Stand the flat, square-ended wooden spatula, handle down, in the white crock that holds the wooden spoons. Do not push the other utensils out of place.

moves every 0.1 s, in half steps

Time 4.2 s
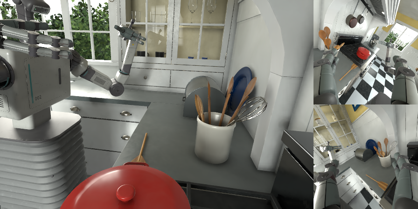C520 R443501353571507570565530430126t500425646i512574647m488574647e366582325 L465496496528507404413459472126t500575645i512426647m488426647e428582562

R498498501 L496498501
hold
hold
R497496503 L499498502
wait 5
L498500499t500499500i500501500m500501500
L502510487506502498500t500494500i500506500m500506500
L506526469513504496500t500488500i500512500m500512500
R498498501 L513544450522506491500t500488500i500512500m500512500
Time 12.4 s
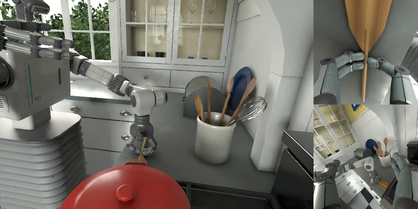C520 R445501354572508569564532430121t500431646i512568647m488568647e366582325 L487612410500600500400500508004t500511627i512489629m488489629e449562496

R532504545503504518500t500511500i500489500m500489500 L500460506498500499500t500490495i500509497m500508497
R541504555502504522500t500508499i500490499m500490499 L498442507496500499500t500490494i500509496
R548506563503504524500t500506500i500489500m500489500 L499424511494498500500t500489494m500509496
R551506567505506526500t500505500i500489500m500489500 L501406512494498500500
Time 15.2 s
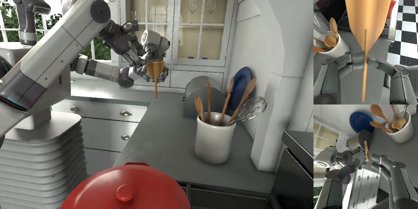C520 R487515412560550563513571431025t500478646i512520646m488520646e404550328 L499543440514571431401512493004t500510629i512489630m488489630e451560541

hold
hold
R506506505501496496500
R515516510500492492500t500502499i500499500m500499500
R526528519501488489500t500505499i500498500m500498500
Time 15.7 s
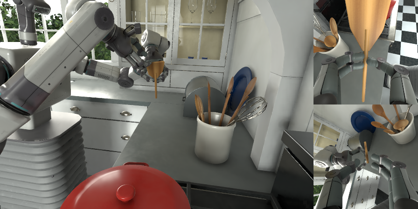C520 R489516412559548564517571431025t500478646i512520646m488520646e405552328 L499543440514571431401512493004t500510629i512489630m488489630e451560541

R534530530501488489500t500503499i500499500m500499500
R533530536t500503499i500499500m500499500
R530522537t500508497i500494498m500494498
R522516531499500498500t500503500i500496500m500496500
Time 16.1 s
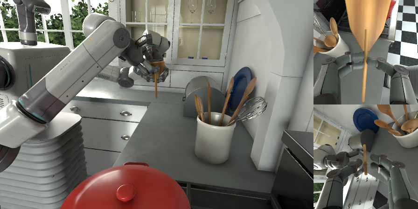C520 R496523419558546568524570433018t500483644i512518646m488518646e408556333 L499543440513571431401512493004t500510629i512489630m488489630e451560541

R512510521
Rt500497502i500501501m500501501
Rt500507498i500495499m500495499
R498496501t500500501i500499501m500499501
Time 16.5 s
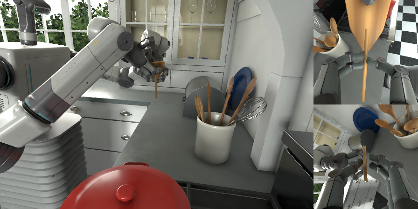C520 R498524421558545568524570433010t500487644i512514646m488514646e409557334 L499543440514571431401512493004t500510629i512489630m488489630e451560541

Rt500503501i500496501m500496501
Rt500502502i500497501m500497501
Rt500504500i500495500m500495500
Rt500505500i500494500m500494500
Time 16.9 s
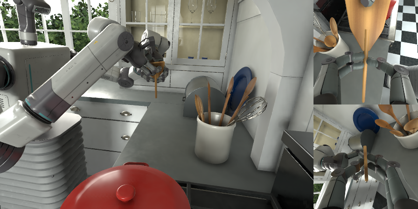C520 R498524422558545568524570433005t500489646i512511647m488511647e409557334 L499543440514571431401512493004t500510629i512489630m488489630e451560541

Rt500501500i500494500m500494500 Lt500488490i500509495
Rt500504499i500497499m500497499
Rt500512494i500492496m500492496
Rt500520489i500487493m500487493
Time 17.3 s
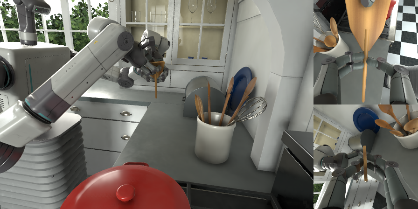C520 R498524421558545568524570433002t500490646i512509647m488509647e409557334 L499543440514571431401512493004t500510629i512489630m488489630e451560541

Rt500522488i500485492m500485492
Ri500484492m500484492
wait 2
Lt500493495i500505498m500504498
Lt500499500i500501500m500501500
Lt500501500i500499500m500499500
Lt500502500i500498500m500498500
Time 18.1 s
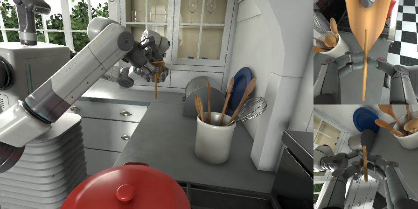C520 R498524422558545568524570433000t500491645i512508646m488508646e409557334 L499543440514571431401512493005t500511629i512489630m488489631e451560541

L498498501t500503500i500497500m500497500
Lt500503500i500496500m500497500
Lt500505500i500496500m500496500
hold
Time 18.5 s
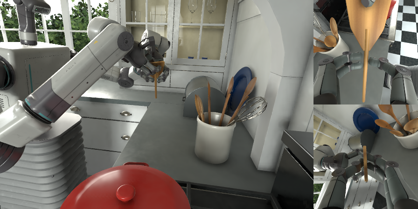C520 R498524421558545568524570433000t500491645i512508646m488508646e409557334 L499543440514571431401512493013t500515629i512485630m488485630e451560541

Lt500503500
hold
R498496501 L496490507t500505500i500496500m500495500
R500492500499502498500 L493478519t500507500i500493500m500493500
R505480496495504497500 L491462534
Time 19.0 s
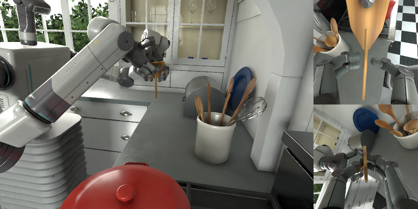C520 R499524421559545567524570432000t500491645i512508646m488508646e410557334 L499541441513571431401512493022t500520629i512481630m488481631e451559542

R510468493491506496500 L489446547t500504501
R517452487488512493500 L488434551e503474512
R524440483483516490500 L489428547
R529426479478520488500 L490432538
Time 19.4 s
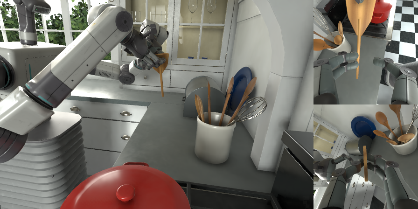C520 R503516418565548559522562425000t500491645i512508646m488508646e413548335 L497529451514571431401512493030t500524630i512477631m488477631e451554545

R534418473473522487500 L492442531
R538416472471524487500 L494454523
R538414472473524487500 L494464516
R538420474473524487500 L495478510
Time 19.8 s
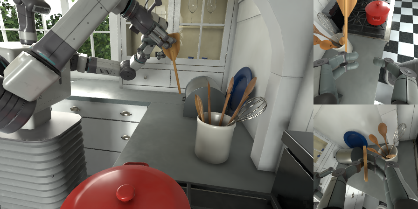C520 R511499412577551538513545412000t500491645i512508646m488508646e418532339 L496520456513571431401512493030t500524630i512477631m488477631e452548546

R541424476471524487500
R543436477472524489500
R546450480471524492500 L498498501
R552480487470524498500
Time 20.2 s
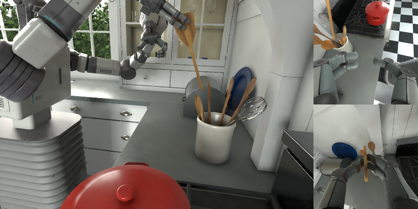C520 R521486407585550513500525403000t500491645i512508646m488508646e422517346 L496519456514571431401512493030t500524630i512477631m488477631e452548546

R558520500475522507500
R556550507479520512500
R546560509483516513500
R534552509489512512500
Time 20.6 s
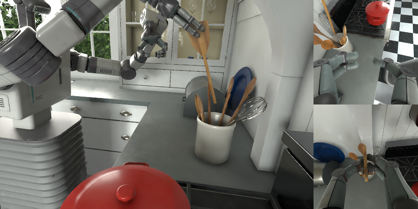C520 R532493407582556495487510401000t500491645i512508646m488508646e427512357 L496519456513571431401512493030t500524630i512477631m488477631e453548546

R521538506494508508500
R509522504497506505500
hold
R498500501
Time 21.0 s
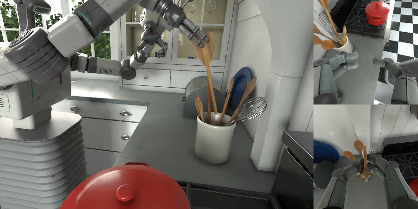C520 R536501408578561487480505402000t500491645i512508646m488508646e428511361 L496519456514571431401512493030t500524630i512477631m488477631e452548546

hold
hold
hold
hold
L497496497
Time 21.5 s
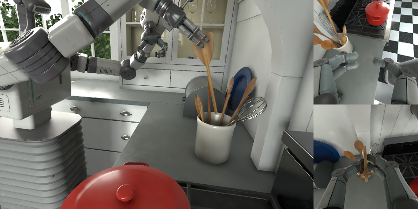C520 R537501408578561487480505402000t500491645i512508646m488508646e429511361 L496519456513571431401512493030t500524630i512477631m488477631e452548546

hold
hold
hold
R504510493501500502500
R513524488504500507500
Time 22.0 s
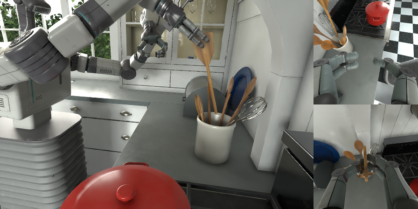C520 R537501407578561487480505402000t500491645i512508646m488508646e429512361 L496518456514571431401512493030t500524630i512477631m488477631e453548546

R525542480505500511500
R531552477508500512500
R537564470509500516500
R539566468509500518500
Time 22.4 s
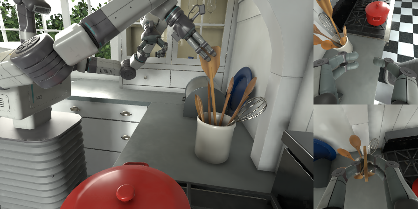C520 R544513403572569491480508402000t500491645i512508646m488508646e430515363 L496519456513571431401512493030t500524630i512477631m488477631e453548546

R539568468511500516500
R535572469511500516500
R531576472510498514500
R524574476512498511500
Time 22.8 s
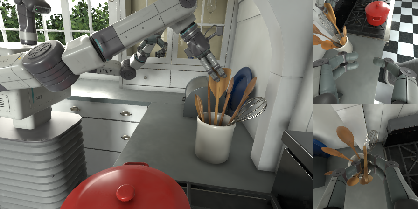C520 R551526397564577496479512403000t500491645i512508646m488508646e433519368 L496519456514571431401512493030t500524630i512477631m488477631e453548546

R513570482510498505500
R504560486e505542496
R497544490502500499500
R494534493
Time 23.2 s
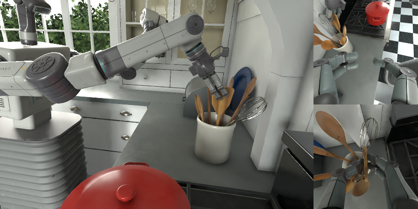C520 R554542394561579501479517404000t500491645i512508646m488508646e433527366 L496519456513571431401512493030t500524630i512477631m488477631e453548546

R495518497502500499500
R496510499
hold
hold
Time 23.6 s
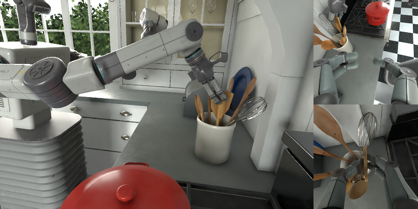C520 R554545394561579501479518404000t500491645i512508646m488508646e433529365 L496518456514571431401512493030t500524630i512477631m488477631e453548546

hold
R498498499500500500500
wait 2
R496498501
R496496499
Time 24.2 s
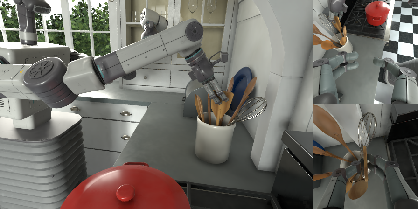C520 R554545393561579501479518404000t500491645i512508646m488508646e433529365 L496518456513571431401512493030t500524630i512477631m488477631e453548546

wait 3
Rt500520490i500485493m500485493
Rt500510496i500493497m500493497
Rt500499500i500500501m500500501
Ri500501500m500501500
Rt500498500i500501500m500501500
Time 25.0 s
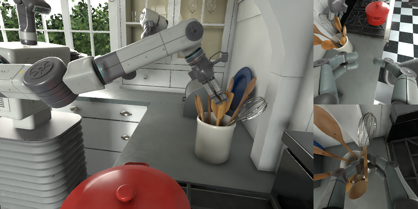C520 R554544393561579501479518404004t500489646i512510647m488510647e433528365 L496518456514571431401512493030t500524630i512477631m488477631e453548546

Rt500499499i500502499m500502499
Rt500497499i500503499m500503499
Rt500492500i500508500m500508500
Rt500493500i500507500m500507500
hold
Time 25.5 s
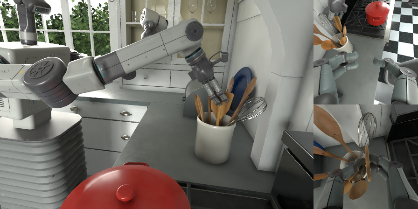C520 R554545393561579501479518404014t500484645i512514646m488514647e433529365 L496518456513571431401512493030t500524630i512477631m488477631e453548546

Rt500499500i500501500m500501500
R494494500t500495500i500505500m500505500
R492486500t500490500i500511500m500511500
R485468498t500486500i500515500m500515500
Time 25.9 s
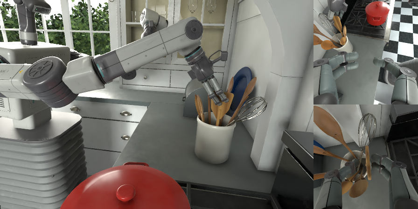C520 R553544393561579501479518404027t500477645i512521647m488521647e433528364 L496519456513571431401512493030t500524630i512477631m488477631e453548546

R477448494t500489500
R460432491
R441426490
R422436491
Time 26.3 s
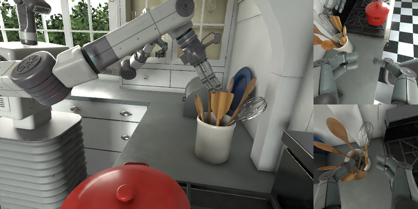C520 R544530392561579501479518404049t500466645i512533647m488533647e430525359 L496518456513571431401512493030t500524630i512477631m488477631e453548546

R410454493
R411470495501500502500
R418480497
R435486500 L498498501
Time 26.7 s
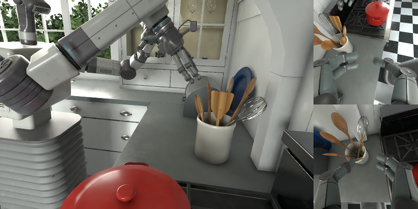C520 R527524391561579501479518404050t500466645i512533647m488533647e424526347 L496518456513571431401512493030t500524630i512477631m488477631e453548546

R454492501
R473494501
R487496500
hold
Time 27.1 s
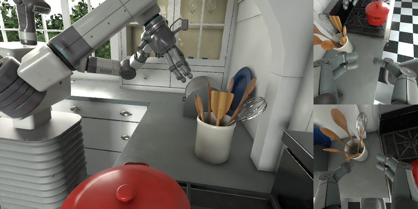C520 R523524391561579501479518404050t500466645i512533647m488533647e422527344 L496519456513571431401512493030t500524630i512477631m488477631e453548546

hold
hold
hold
hold
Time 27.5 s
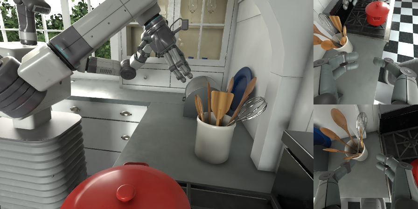C520 R523524391561579501479518404050t500466645i512533647m488533647e422527344 L496519456513571431401512493030t500524630i512477631m488477631e453548546

hold
hold
hold
hold
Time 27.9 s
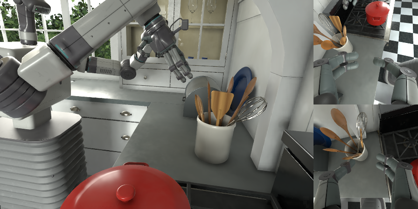C520 R523524391561579501479518404050t500466645i512533647m488533647e422527344 L496519456513571431401512493030t500524630i512477631m488477631e453548546

done
